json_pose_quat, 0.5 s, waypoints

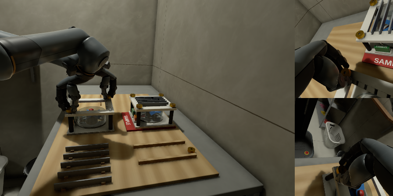R 533 36 936, 0 1 -100, -76 65 1, 19, tips 17 29 124, 25 66 124, 6 63 125, -13 40 66. L 674 179 935, 0 0 -100, -65 -76 0, 19, tips 16 -27 124, 25 -63 125, 6 -63 125, -13 -41 67. Base. Camera 634 -574 1171, 27 91 -31, 96 -26 7
{"right": {"position": [0.533, 0.036, 0.936], "rotation": [0.001, -0.417, 0.909, 0.004], "gripper": 0.019, "thumb": [0.017, 0.029, 0.124], "index": [0.025, 0.066, 0.124], "middle": [0.006, 0.063, 0.125], "ring": [-0.013, 0.040, 0.066]}, "left": {"position": [0.674, 0.179, 0.935], "rotation": [0.000, 0.938, -0.346, -0.002], "gripper": 0.019, "thumb": [0.016, -0.027, 0.124], "index": [0.025, -0.063, 0.125], "middle": [0.006, -0.063, 0.125], "ring": [-0.013, -0.041, 0.067]}, "base": [0.000, 0.000, 0.000]}

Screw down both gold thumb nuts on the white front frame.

{"right": {"position": [0.533, 0.035, 0.936], "rotation": [0.002, -0.216, 0.976, -0.002], "gripper": 0.002, "thumb": [0.018, 0.038, 0.121], "index": [0.025, 0.061, 0.123], "middle": [0.006, 0.058, 0.123], "ring": [-0.013, 0.040, 0.062]}, "left": {"position": [0.673, 0.179, 0.935], "rotation": [-0.001, 0.846, -0.533, -0.006], "gripper": 0.001, "thumb": [0.018, -0.040, 0.121], "index": [0.025, -0.056, 0.123], "middle": [0.006, -0.057, 0.122], "ring": [-0.013, -0.041, 0.064]}}
